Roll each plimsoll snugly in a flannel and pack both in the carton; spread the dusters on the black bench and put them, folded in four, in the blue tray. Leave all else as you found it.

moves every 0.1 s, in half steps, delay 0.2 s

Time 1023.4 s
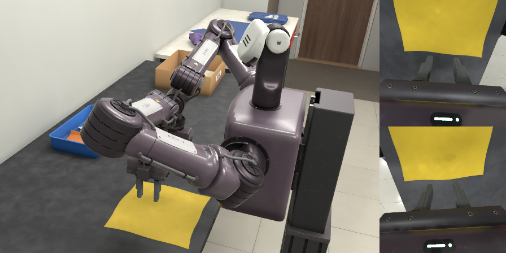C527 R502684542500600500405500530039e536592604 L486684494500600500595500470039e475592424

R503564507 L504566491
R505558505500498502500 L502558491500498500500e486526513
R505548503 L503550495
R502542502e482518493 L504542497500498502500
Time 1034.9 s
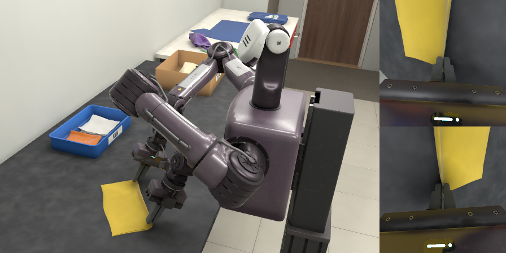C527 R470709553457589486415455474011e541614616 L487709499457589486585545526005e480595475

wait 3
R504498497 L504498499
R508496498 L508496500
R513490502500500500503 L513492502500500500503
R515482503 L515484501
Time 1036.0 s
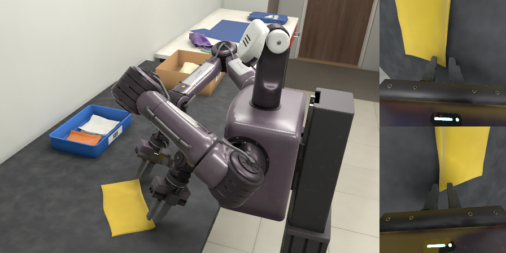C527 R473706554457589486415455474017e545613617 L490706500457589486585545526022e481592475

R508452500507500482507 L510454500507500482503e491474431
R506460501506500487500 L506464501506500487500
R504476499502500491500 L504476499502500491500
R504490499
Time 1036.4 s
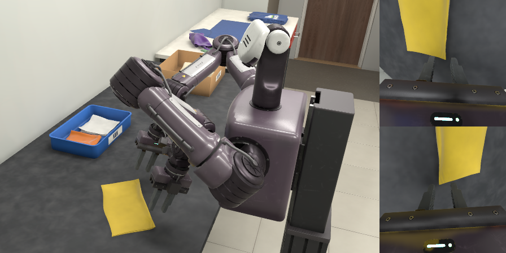C527 R476697555467594489410465472030e544607615 L492697501467594490590534528030e481584464

R502496500
hold
hold
hold
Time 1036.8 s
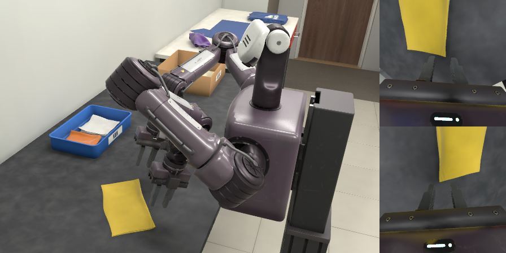C527 R476694555471595490409469472030e543605614 L493694501471595491591531528030e481583459

hold
R501500496
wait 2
L502498498
hold
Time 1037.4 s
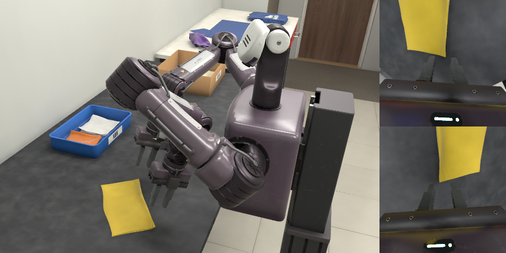C527 R476694555471595490409469472030e543605614 L493694501471595491591531528030e481583459

R501498496500500500503 L500498498500500500503
R503496493500506498500 L489496498502506498500
R506494491501514494506 L477494496503514493505
R510490486500522490500 L464492495504522491500
R511490482497526486503 L458492496504526489504
R513492481497526486500 L459492498506528487500
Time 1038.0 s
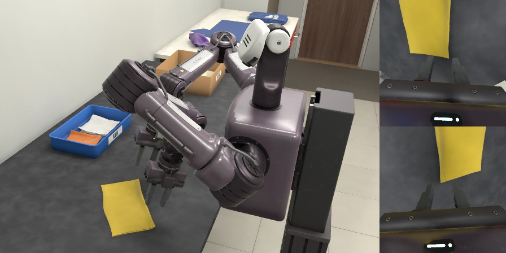C527 R477694554473596492406472478036e541604613 L489693501473596494594527522035e480583455

R513492481499526486504e471486477 L459492500506528487504
R510494480499526486500e469486475 L462494501504528487500
R510496480497526486503e471492477 L466496504504530487500
R508498480498528488500 L469498508504530489500
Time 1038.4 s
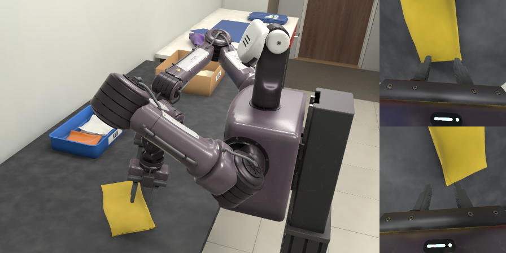C527 R479692550482598495402482499043e536601609 L479692501483598502598517502043e477584439

R508500480496528491500 L469500510502530491504
R506500478497530494500 L470500512501530494500e500504498
R506502478495530497504 L470502514501530494500e499502506
R506504477495530497500 L470502514501530496500
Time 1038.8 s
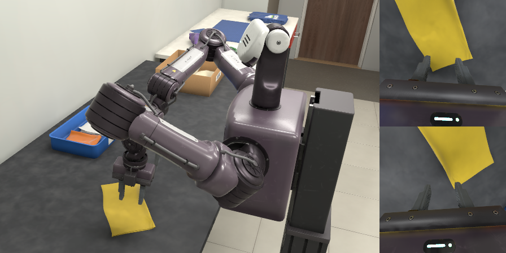C527 R480692545489599496403491520046e530600605 L472692503492599507598509480047e476586433

R504506477495530497500 L470504516501532496505
R502506477495530497500 L472506515499532496500
R502506477495530497504 L474508515499530496500
R503508475495530497500 L478508514501530494500
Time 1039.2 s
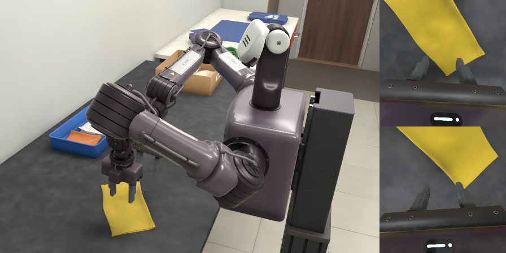C527 R481693540491599495410494543050e527602603 L465693507498600508590505457052e476587434

R503508475495530497500 L482508514501530494503
R500508478495532497500e483506485 L484510513501532496500
R500510478495532497500 L486510513501532496500e488520521
R500512478498530498500 L490510514500530498500e488520523
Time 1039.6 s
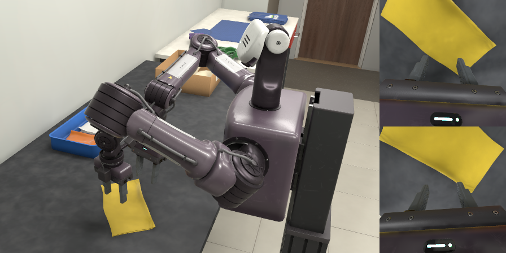C527 R481695535492599493422498563054e523604601 L460695510505600508578501437055e474589439

R497512476500530500503 L492512514500530500500
R497514476500530500500 L493514518500532500500
R497518476500532500500 L496518519500532500500e492518534
R498520478500532500500 L498520519500530500500e489526529
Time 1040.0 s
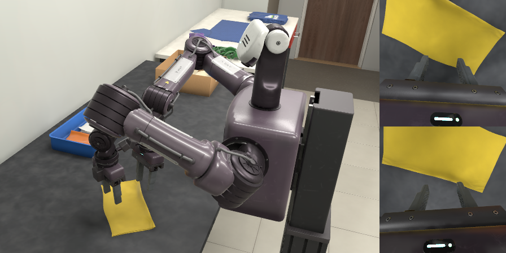C527 R480698530492599494439500579054e519606597 L458698513508599506561500420055e472592444

R498522480500530500503 L499522516500530500500
R497522484500530502500 L500522512500530502500
R500524490500528502500 L502524508500528502500e494518522
R503530495500516500500 L500528502500516500500e486534511
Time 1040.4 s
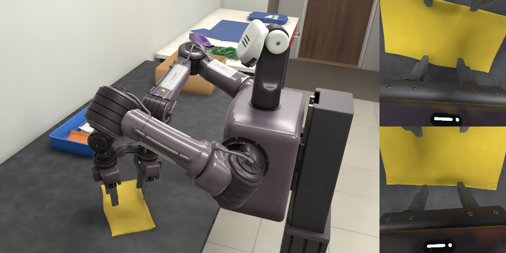C527 R479702526491600496457500590057e514609593 L457702517510599504543500410055e471595450

R502532498 L502532500
R500526500 L502528500
R502520500500500500497 L502520500
R504512499 L502510500
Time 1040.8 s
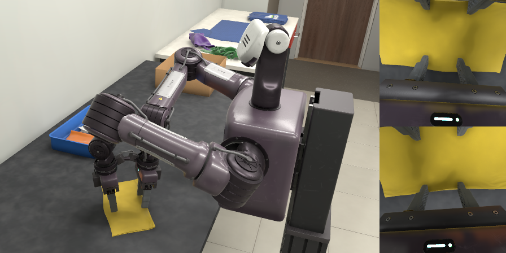C527 R479709525490599497470500595057e511614590 L457709518510599503530500405055e469600453

L502506498
R502506500500500500496
hold
R500506502500500500490 L502506498500500500490
